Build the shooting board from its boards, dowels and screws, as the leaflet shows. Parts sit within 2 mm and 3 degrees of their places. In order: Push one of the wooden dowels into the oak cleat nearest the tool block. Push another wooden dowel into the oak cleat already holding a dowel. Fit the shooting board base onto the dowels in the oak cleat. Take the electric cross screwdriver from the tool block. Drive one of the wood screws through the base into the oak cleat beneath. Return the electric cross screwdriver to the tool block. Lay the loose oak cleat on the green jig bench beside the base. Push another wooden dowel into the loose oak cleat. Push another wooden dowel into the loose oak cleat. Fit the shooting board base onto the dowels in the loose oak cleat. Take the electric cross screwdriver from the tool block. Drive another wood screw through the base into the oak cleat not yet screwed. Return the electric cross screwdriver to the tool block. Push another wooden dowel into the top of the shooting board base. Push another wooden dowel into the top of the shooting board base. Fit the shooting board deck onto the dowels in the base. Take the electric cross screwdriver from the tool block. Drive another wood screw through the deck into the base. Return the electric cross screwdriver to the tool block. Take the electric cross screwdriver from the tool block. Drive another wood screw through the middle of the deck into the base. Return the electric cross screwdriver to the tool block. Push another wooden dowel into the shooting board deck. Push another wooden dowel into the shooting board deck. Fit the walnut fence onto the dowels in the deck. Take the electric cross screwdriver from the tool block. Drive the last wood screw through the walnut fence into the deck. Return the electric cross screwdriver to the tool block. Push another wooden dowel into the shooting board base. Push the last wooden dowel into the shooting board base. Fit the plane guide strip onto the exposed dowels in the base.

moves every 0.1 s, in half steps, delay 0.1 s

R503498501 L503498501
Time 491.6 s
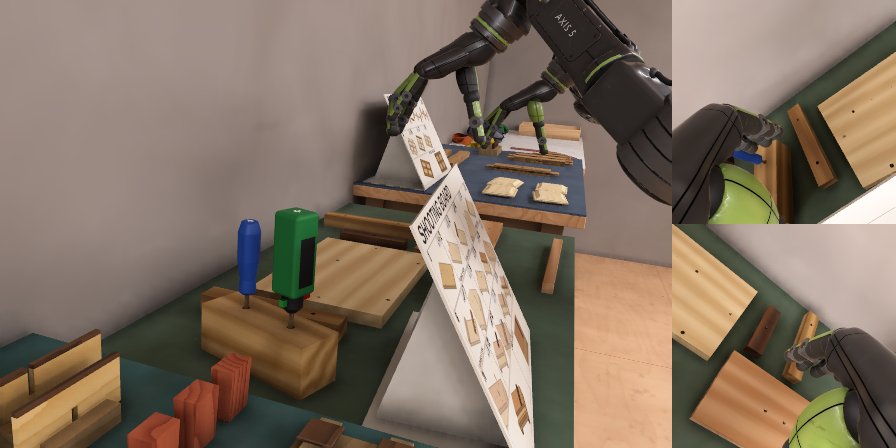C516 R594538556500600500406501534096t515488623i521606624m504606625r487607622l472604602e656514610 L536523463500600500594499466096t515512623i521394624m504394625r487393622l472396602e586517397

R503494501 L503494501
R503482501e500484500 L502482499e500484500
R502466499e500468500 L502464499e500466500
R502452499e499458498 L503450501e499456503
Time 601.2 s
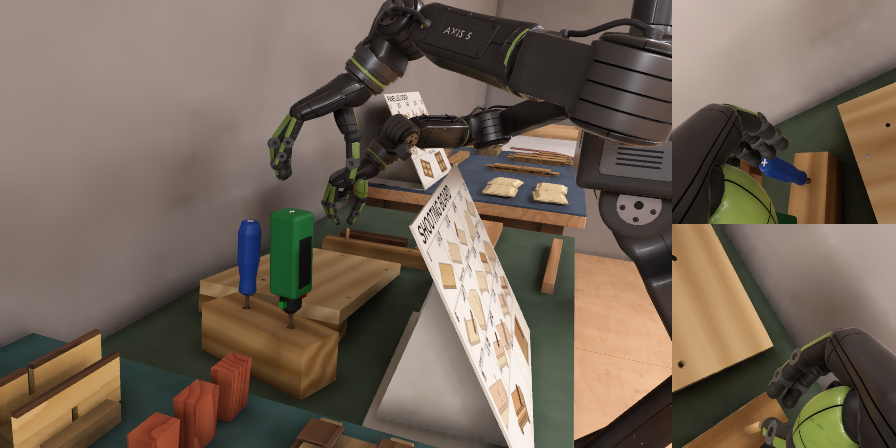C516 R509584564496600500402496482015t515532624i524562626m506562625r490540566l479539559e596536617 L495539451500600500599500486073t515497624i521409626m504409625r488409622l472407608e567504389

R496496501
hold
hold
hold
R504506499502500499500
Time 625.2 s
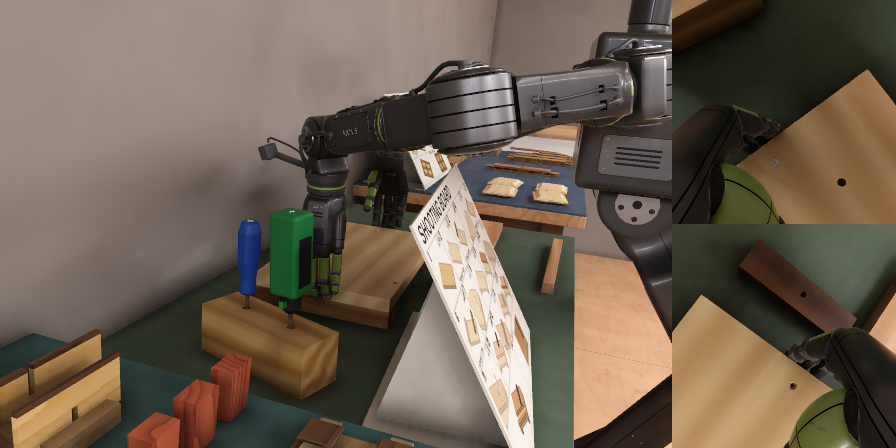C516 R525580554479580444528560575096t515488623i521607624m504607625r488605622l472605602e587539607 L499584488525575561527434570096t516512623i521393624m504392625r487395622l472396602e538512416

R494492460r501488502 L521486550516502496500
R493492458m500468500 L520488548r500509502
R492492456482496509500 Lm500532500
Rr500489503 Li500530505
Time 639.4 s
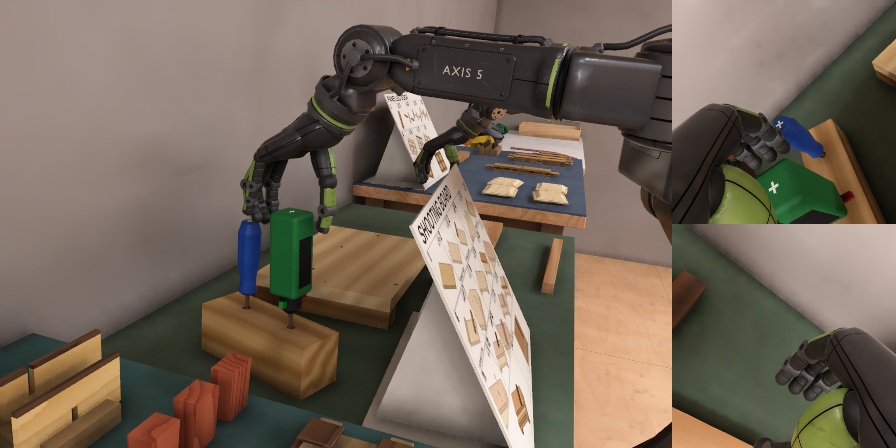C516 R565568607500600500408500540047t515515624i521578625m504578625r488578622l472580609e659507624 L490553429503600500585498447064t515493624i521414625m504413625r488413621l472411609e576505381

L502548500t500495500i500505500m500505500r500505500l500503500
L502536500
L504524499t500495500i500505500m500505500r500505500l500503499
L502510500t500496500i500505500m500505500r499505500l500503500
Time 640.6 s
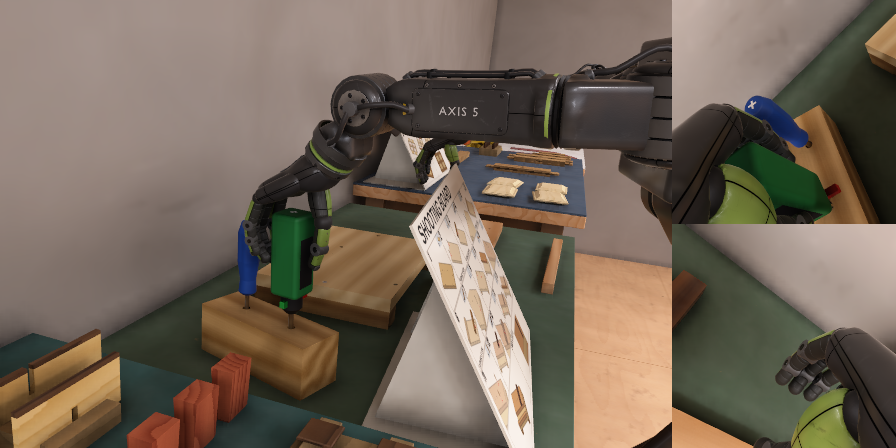C516 R565568607500600500408500540047t515515624i521578625m504578625r488578622l472580609e659506624 L490562429503600500585498447040t515484625i521429626m504429625r487429621l472425609e576508381

Lt504460487i499517495m500509497r500504499
L502494500t506449477i499526491m500513495r501507498
L504476499t505452478i499527490r501508498
L502450500t504452477i500530489m501516494l500503500
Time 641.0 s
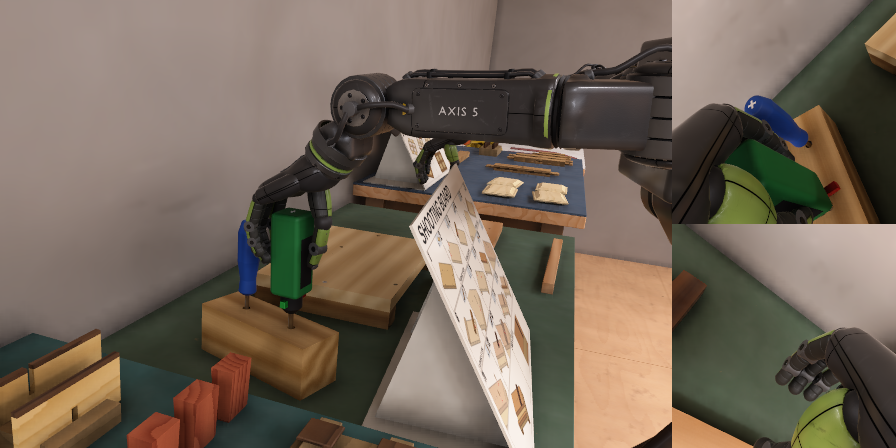C516 R565568607500600500408500540047t515515624i521578625m504578625r488578622l472580609e659506624 L490562429503600500585498447035t517479624i520428626m504429625r487430622l472431609e576508381

L502412500m501516495
R504496499 L507390507
L530414539t503452477
L554464577500502500500e502480500
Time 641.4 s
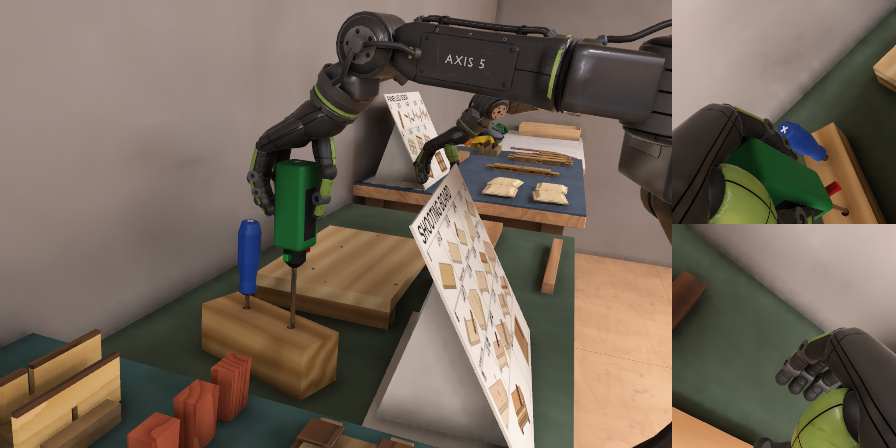C516 R565568607500600500408500540047t515515624i521578625m504578625r488578622l472580609e659506624 L492543432502600500585498447035t517479624i524429626m505429625r487430622l472433609e576502381

L566492597500506500500e498486502
L569496603500506500500
L571500602500506500500
L571500602
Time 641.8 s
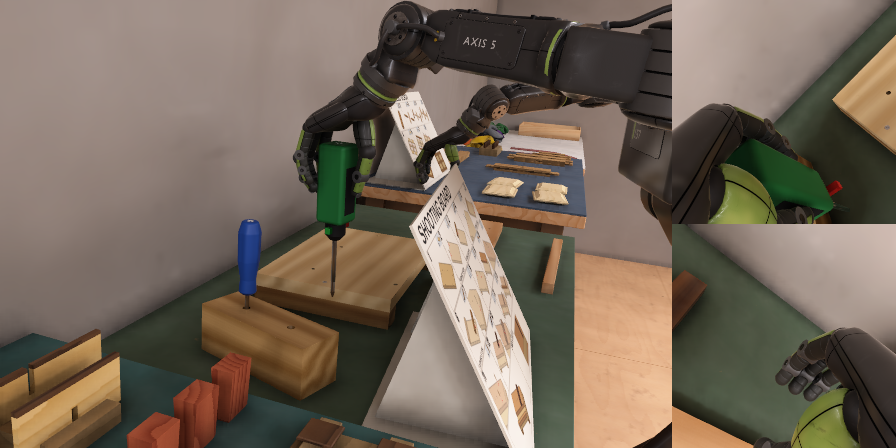C516 R565568607500600500408500540047t515515624i521578625m504578625r488578622l472580609e659507624 L506542454502600500583498444035t517479624i524429626m505429625r487430622l472433609e575500382

L571500600500504500500
L571498602502506500500e469492537
L569500601502506500500e464492546
L569498603500506500500e460492555
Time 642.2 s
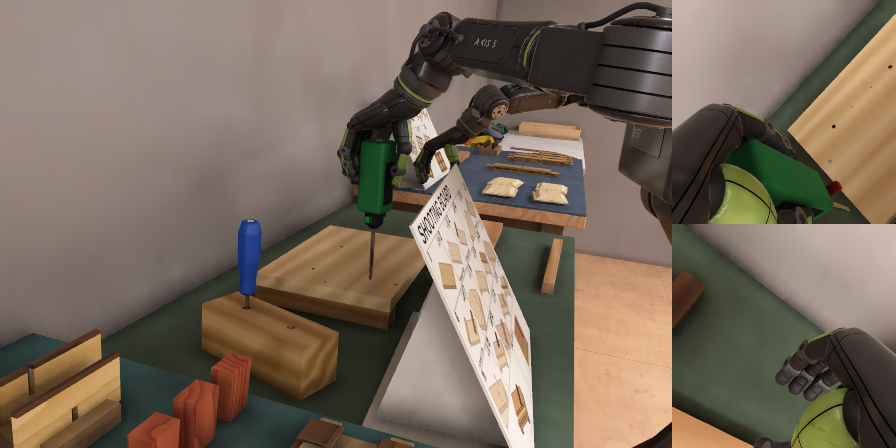C516 R565567607500600500408500540047t515515624i521578625m504578625r488578622l472580609e659506624 L519543473502600500581499442035t517479624i524429626m505429625r487430622l472433609e570500387

L571500600500506500500t502452477r501508498e458490567
L571498600500506502500
L574498596
L579498590500504500500
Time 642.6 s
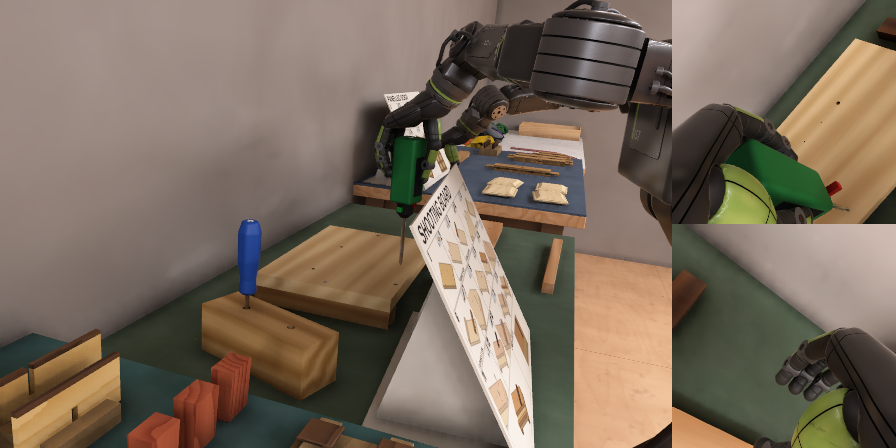C516 R565568607500600500408500540047t515515624i521578625m504578625r488578622l472580609e659507624 L533544496501600500579500438035t516479624i524429626m505429625r487430622l472433609e561498401

L586500583500506500500
L593500578e475492592
L596498575502504500500e482486595
L594498571502504500500
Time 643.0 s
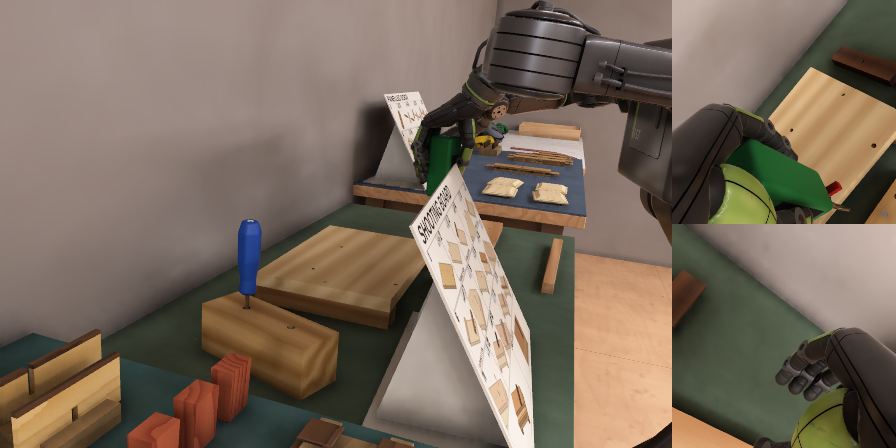C516 R565568607500600500408500540047t515515624i521578625m504578625r488578622l472580609e659507624 L554544517501600500577500436035t516479624i524429626m505429625r487430622l472433609e554495425

L588500566500504500500
L577498558500504502500
L552506539
L528514519
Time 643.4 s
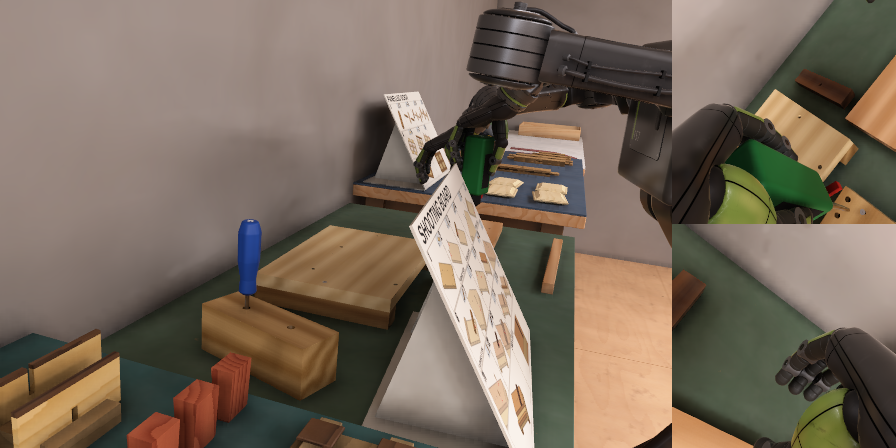C516 R565568607500600500408500540047t515515624i521578625m504578625r488578622l472580609e659507624 L569545529500600500575500434035t516479624i524429626m505429625r487430622l472433609e553495441

L511510504
hold
hold
Li496530489r502509497
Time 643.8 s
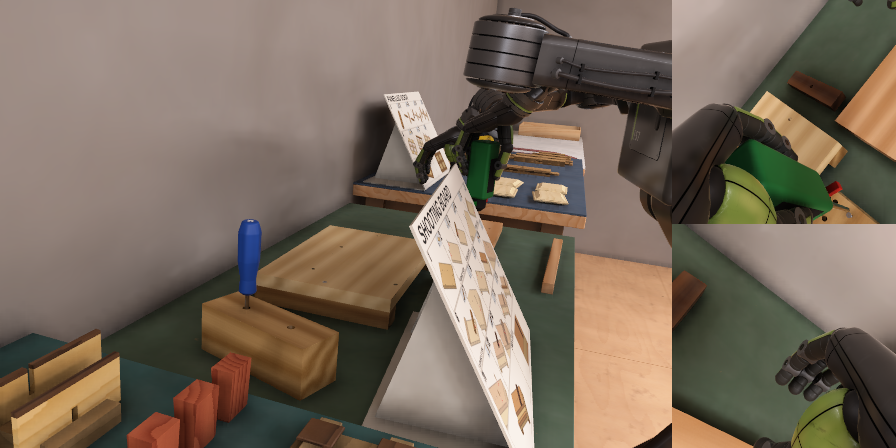C516 R565568607500600500408500540047t515515624i521578625m504578625r488578622l472580609e659507624 L571547530500600501575500434035t516479624i524429626m505429625r487430622l472433609e553496445

hold
hold
R502498498
L501498496
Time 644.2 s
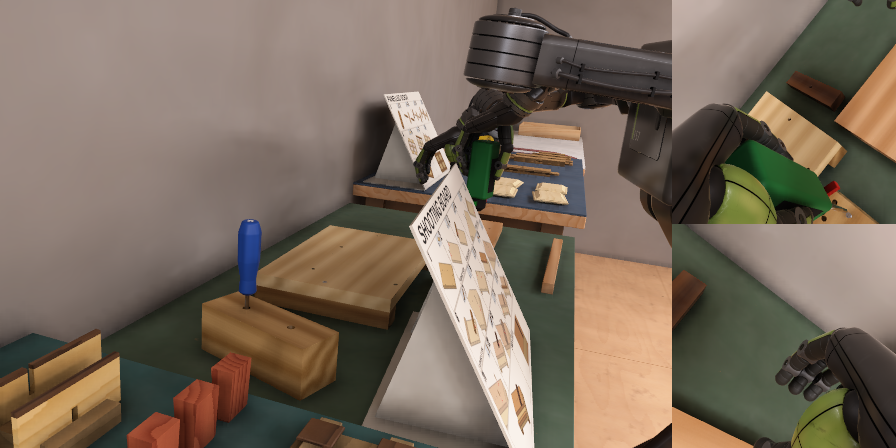C516 R565568607500600500408500540047t515515624i521578625m504578625r488578622l472580609e659507624 L571547531500600500575500434035t517479624i519429625m504429625r488430621l472433609e553496445

hold
L501496496
hold
Lt501452477r501508498
L500500498
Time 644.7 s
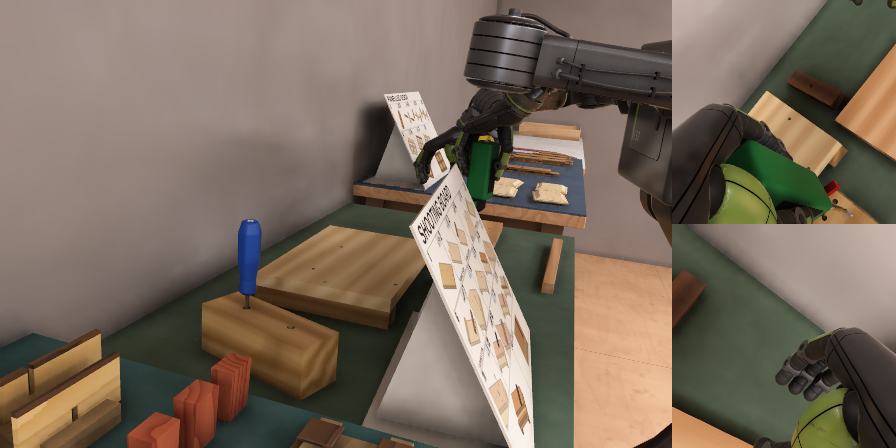C516 R565568607500600500408500540047t515515624i521578625m504578625r488578622l472580609e659507624 L571547530500600501575500434035t517479624i518428625m504429625r488430621l472433609e553496445

L497508496498502498500
L495512495
L497512494
L499510496
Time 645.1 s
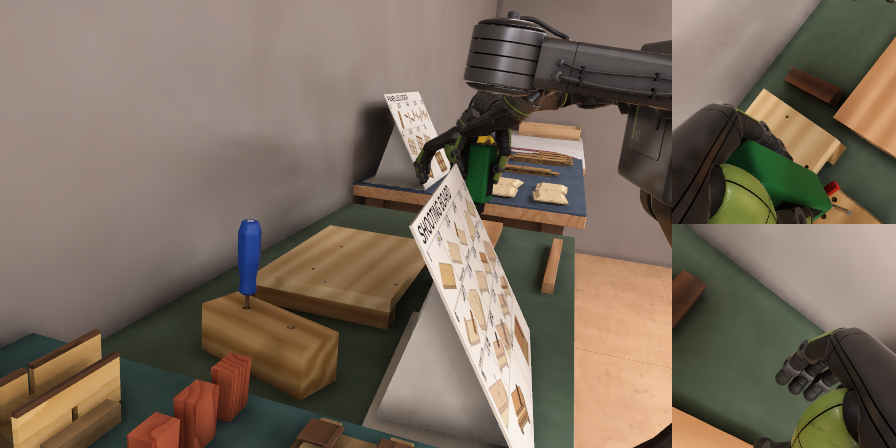C516 R565568607500600500408500540047t515515624i521578625m504578625r488578622l472580609e659507624 L570549530501600499574499433035t516479624i518429625m504429625r488430622l472433609e553497445

L502508498
L502506498
L504504497
L502502498t500452477r500508498
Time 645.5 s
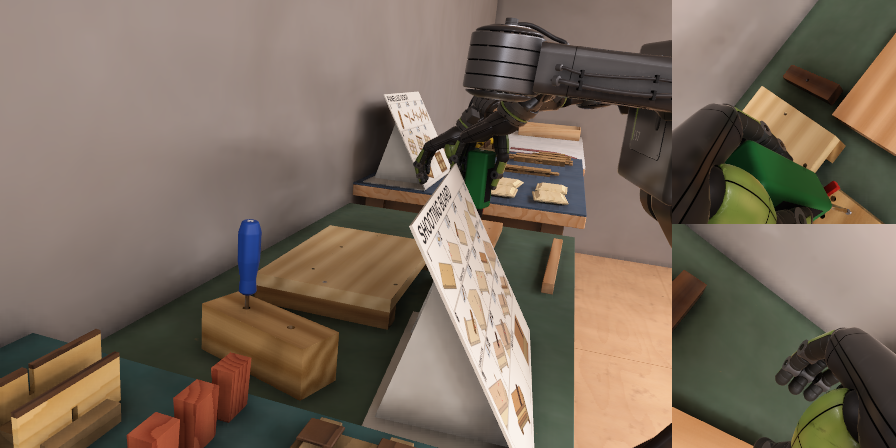C516 R565568607500600500408500540047t515515624i521578625m504578625r488578622l472580609e659507624 L570552530501600499574499433035t516479624i518429625m504429625r488430622l472433609e553499444

L500502498
L497502496
L497502496
L499504496
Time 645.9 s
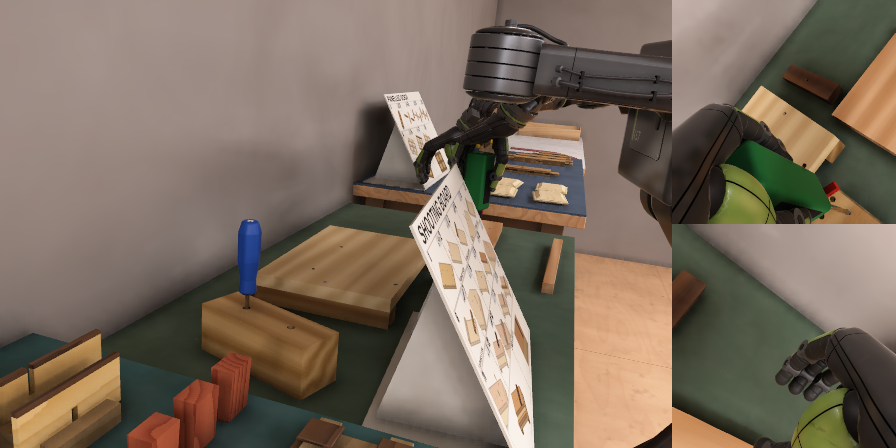C516 R565568607500600500408500540047t515515624i521578625m504578625r488578622l472580609e659507624 L570553530501600500574499433035t515479624i518429625m504429625r487430622l472433609e553500444

L504506497
hold
hold
L503502495
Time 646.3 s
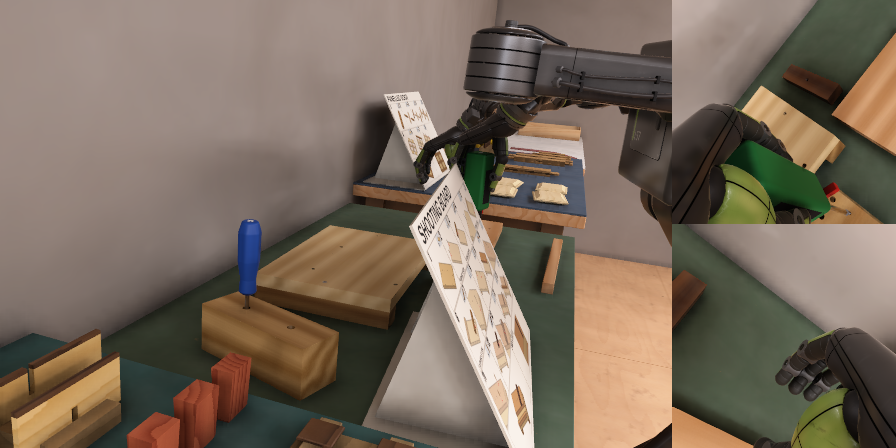C516 R565568607500600500408500540047t515515624i521578625m504578625r488578622l472580609e659507624 L570553530501600500574499433035t514479624i518429625m504429625r487430622l472433609e553500444

L503492495
L501478496e500484498
L502462498e502470502
L502452498
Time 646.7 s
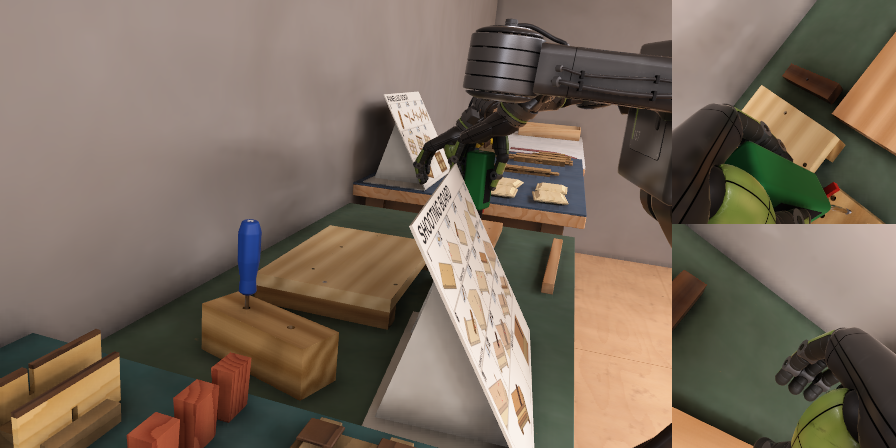C516 R565568607500600500408500540047t515515624i521578625m504578625r488578622l472580609e659507624 L570550530501600499574499433035t514479624i518429625m504429625r487430622l472433609e553497444

L504452497
L502454498
L500462498
L500472498
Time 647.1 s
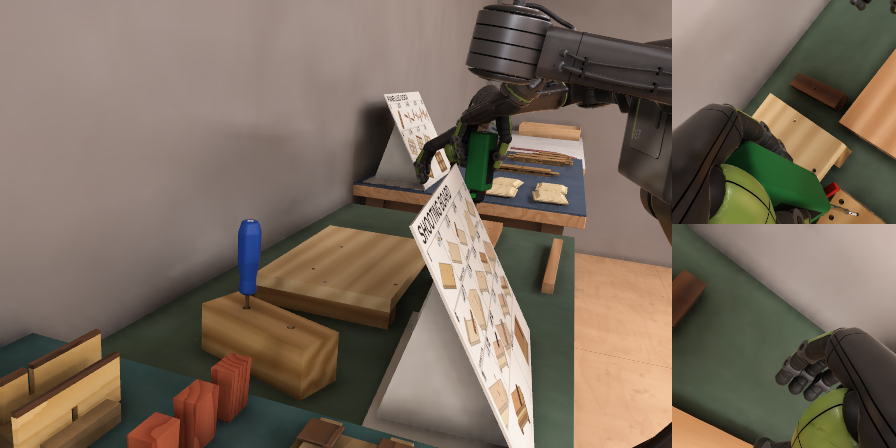C516 R565568607500600500408500540047t515515624i521578625m504578625r488578622l472580609e659507624 L570541530501600499574499433035t514479624i518429625m504429625r487430622l472433609e554492444

hold
hold
hold
L493482504
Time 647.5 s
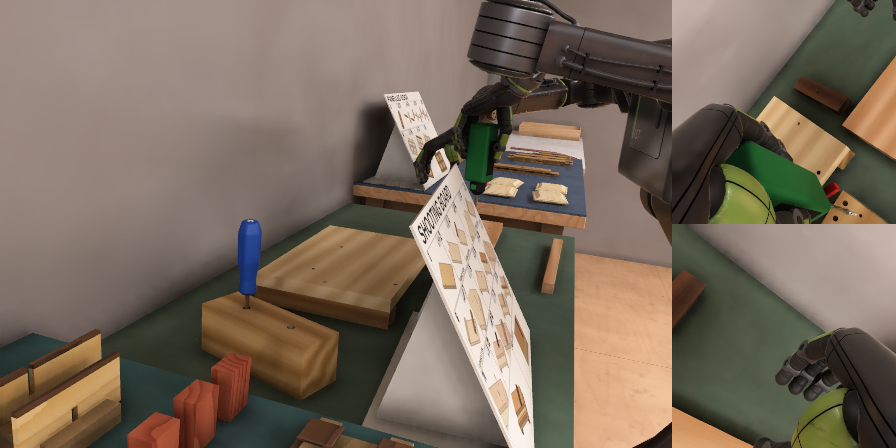C516 R565568607500600500408500540047t515515624i521578625m504578625r488578622l472580609e659507624 L570539530501600499574499433035t514479624i518429625m504429625r487430622l472433609e554491444

L477468517
L450456536
L427452555
L415454564
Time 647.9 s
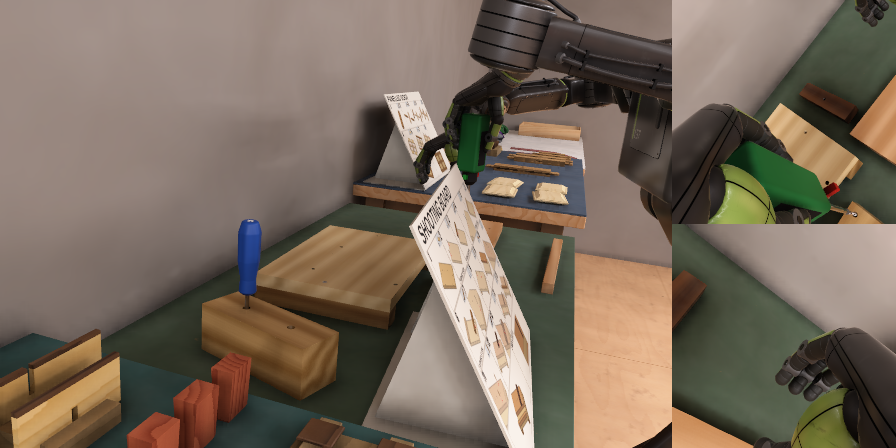C516 R565568607500600500408500540047t515515624i521578625m504578625r488578622l472580609e659507624 L562533536501600499574499433035t514479624i518429625m504429625r487430622l472434609e554489447

L409464567e510490549
L409490567e511502557
L413516566e512518563
L420530561e514528562
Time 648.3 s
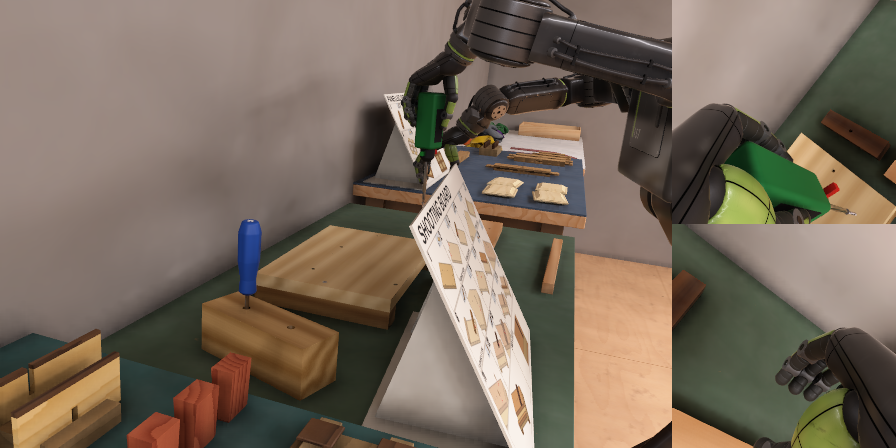C516 R565568607500600500408500540047t515515624i521578625m504578625r488578622l472580609e659507624 L542529550502600499574498433035t514479624i518429625m504429625r487430622l472434609e557489459

L430530550503500504500e516524558
L455530531e512522540
L478526514
L496514503
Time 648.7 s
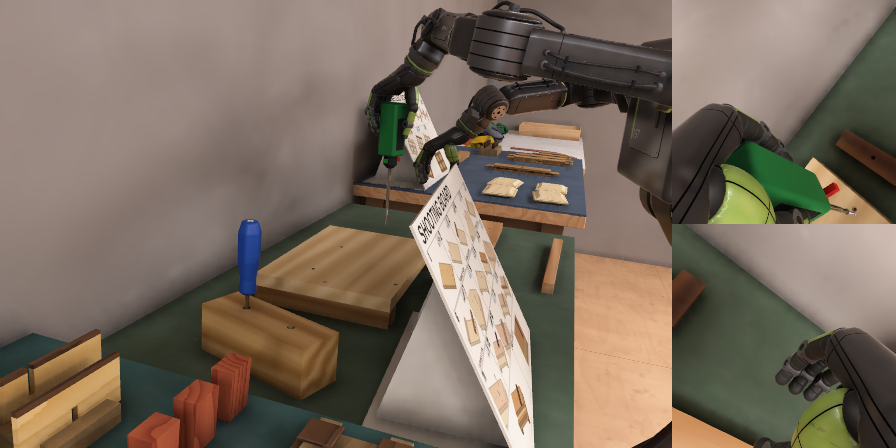C516 R565568607500600500408500540047t515515624i521578625m504578625r488578622l472580609e659507624 L530535559501600499574498433035t514479624i518429625m504429625r487429622l472434609e559493467

L502502498
hold
hold
L502498498
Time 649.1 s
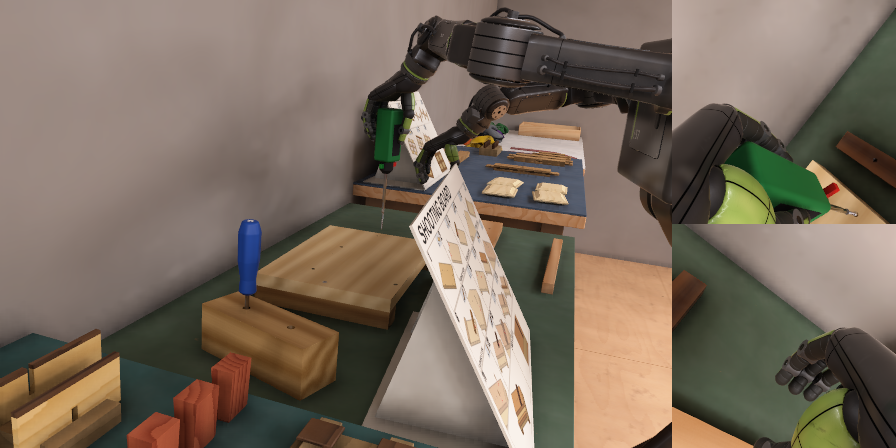C516 R565568607500600500408500540047t515515624i521578625m504578625r488578622l472580609e659507624 L529537560501600500574499433035t514479624i518429625m504429625r487429622l472434609e559495467

L500500498
L497502496
L497504494
L497504494
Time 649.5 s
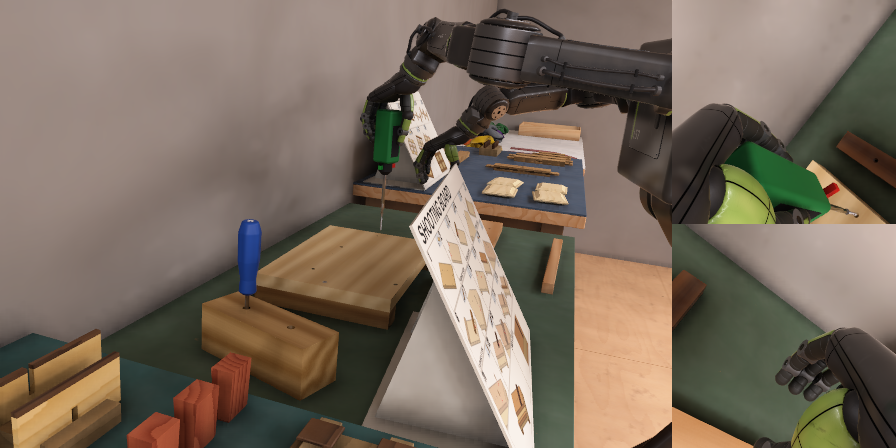C516 R565568607500600500408500540047t515515624i521578625m504578625r488578622l472580609e659507624 L528538560501600500574499433035t514479624i518429625m504429625r487429622l472434609e559495467

L499504496
L501504496
L502506498
L502506498
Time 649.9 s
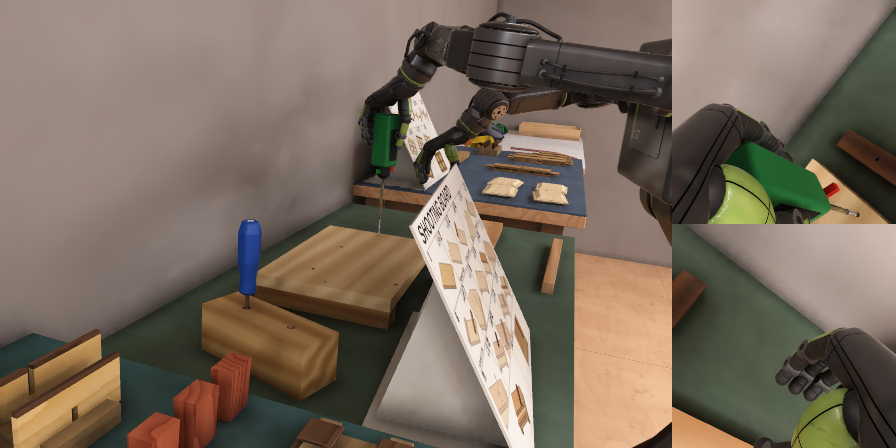C516 R565568607500600500408500540047t515515624i521578625m504578625r488578622l472580609e659507624 L527541560501600500574499433035t514479624i518429625m504429625r487429622l472434609e559497467

L504506497
L503506495
L501506496
L502506498
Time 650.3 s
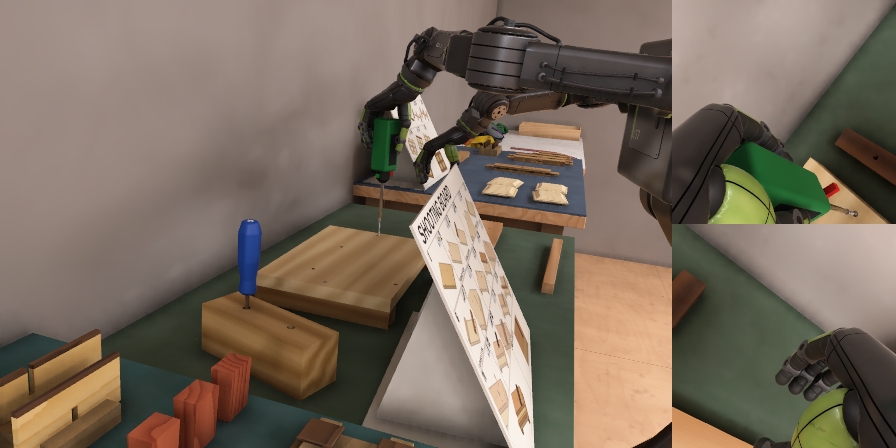C516 R565568607500600500408500540047t515515624i521578625m504578625r488578622l472580609e659507624 L527543560500600500574499433035t514479624i518429625m504429625r487429622l472434609e558498467

L504506497
L504506497
L502506498
L502506498
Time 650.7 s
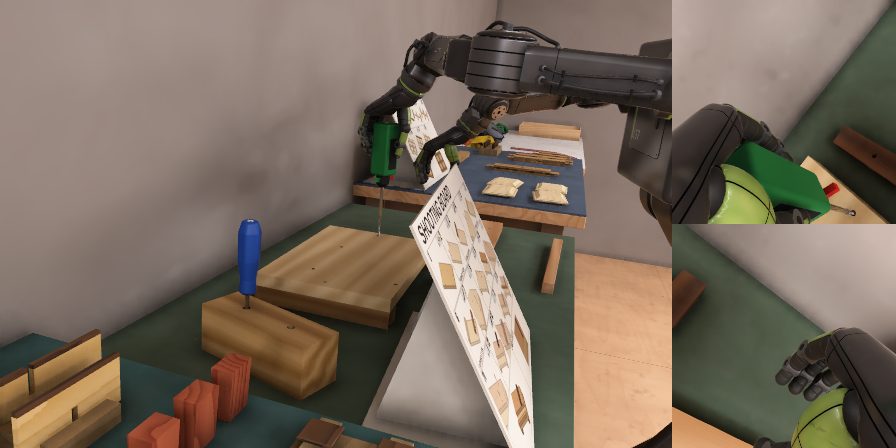C516 R565568607500600500408500540047t515515624i521578625m504578625r488578622l472580609e659507624 L527545560500600500574499433035t514479624i518429625m504429625r487429622l472434609e558499467

L504506497
L503506495
L501506496
L504496497
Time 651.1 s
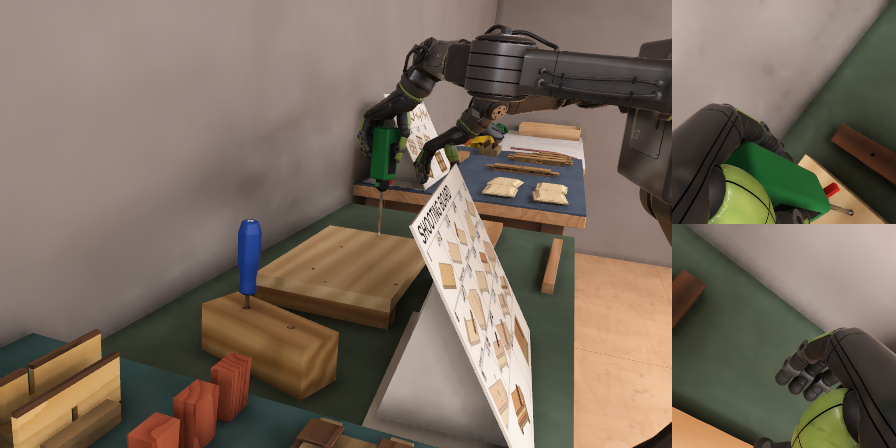C516 R565568607500600500408500540047t515515624i521578625m504578625r488578622l472580609e659507624 L527547560500600500574499433035t514479624i518429625m504429625r487429622l472434609e558500467

L504494497
L502496498
hold
hold
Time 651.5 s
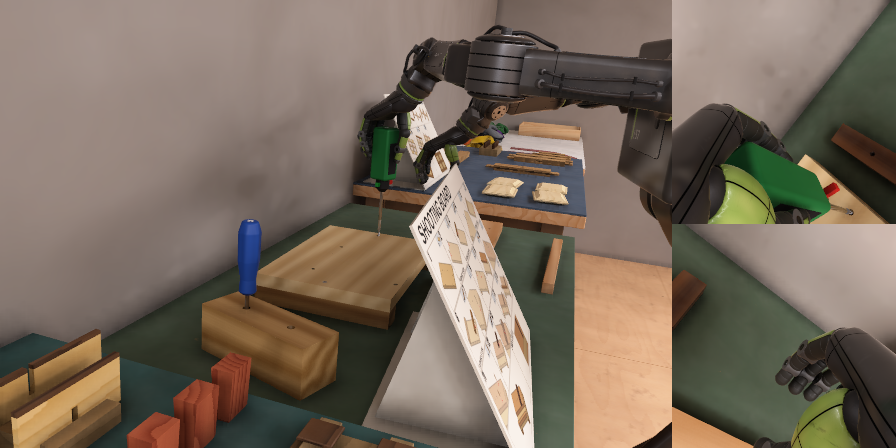C516 R565568607500600500408500540047t515515624i521578625m504578625r488578622l472580609e659507624 L527547560500600500574499433035t514479624i518429625m504429625r487429622l472434609e558500467

Lt503452478i502529490m501516494r500509497
hold
L501500496
L503506495i499526491
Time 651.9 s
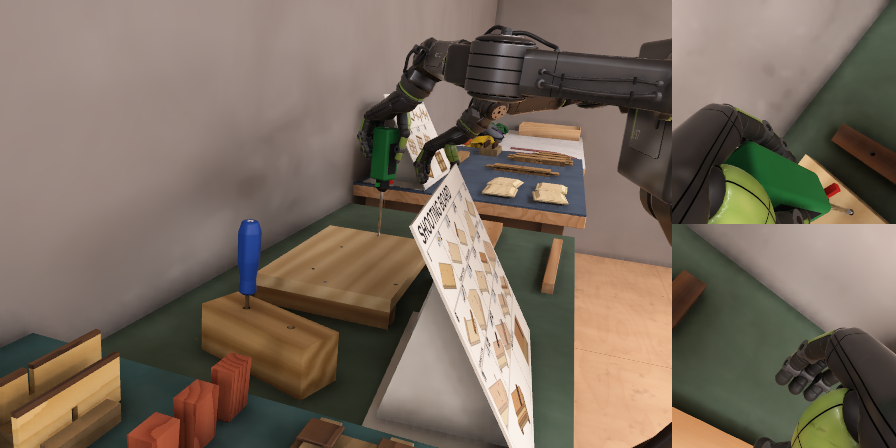C516 R565568607500600500408500540047t515515624i521578625m504578625r488578622l472580609e659507624 L527547560500600500574499433035t513479624i522430626m504429625r486430621l472434609e558500467

L503512495498500498500
L503518495
L504522497
L503524495
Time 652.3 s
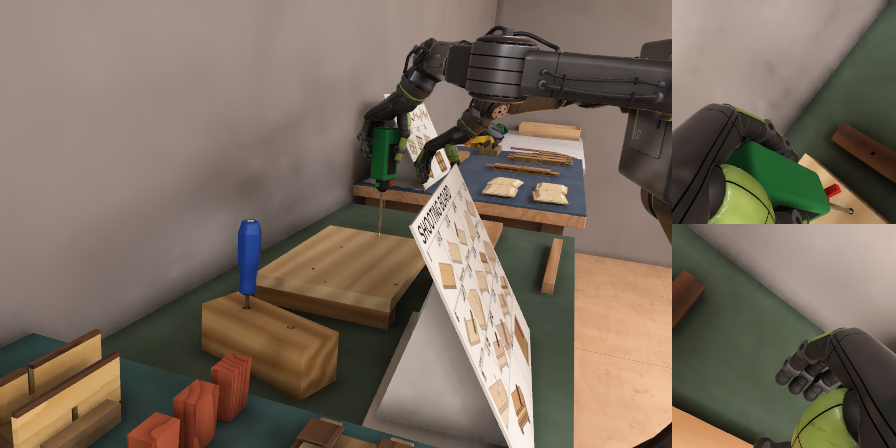C516 R565568607500600500408500540047t515515624i521578625m504578625r488578622l472580609e659507624 L528547560500600500574499433035t512479624i524430626m505429625r486430621l472434609e558501467

L503526495t508450477i496528490m500515495r502506499
hold
L503526495
L501528494
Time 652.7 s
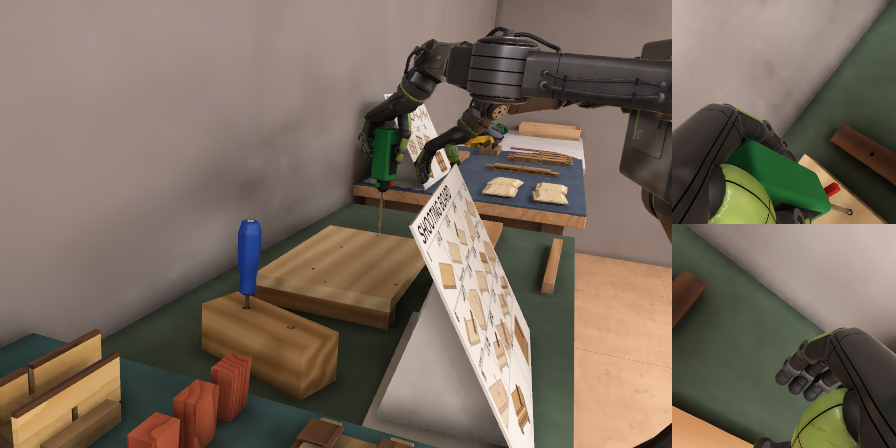C516 R565568607500600500408500540047t515515624i521578625m504578625r488578622l472580609e659507624 L528548560500600500574500433035t517479624i520429626m505429625r487431621l472434609e558501467

L501528494
Lt503451477r501505499
L503528493
L503530493
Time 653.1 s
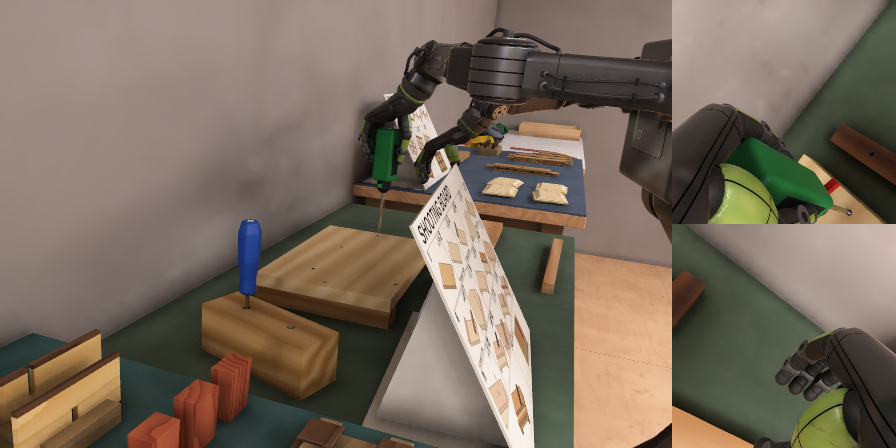C516 R565568607500600500408500540047t515515624i521578625m504578625r488578622l472580609e659507624 L528548560500600500574500433034t521479624i519428626m504430624r487433621l472434609e558501467

L500530492497500496500r501504499
L500530492
hold
L503530493
